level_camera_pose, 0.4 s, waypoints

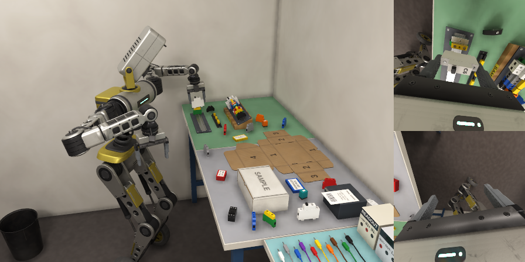R -210 722 1233, 0 100 0, -90 0 -44, 110. L -25 782 2052, 9 100 1, 98 -9 15, 79. Base. Camera 896, -2 44 90, 100 4 0
R448680558500600500410500456110 L494696763509600501598491515079 B500500500

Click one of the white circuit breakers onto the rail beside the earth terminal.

L494702764501600500599499515069
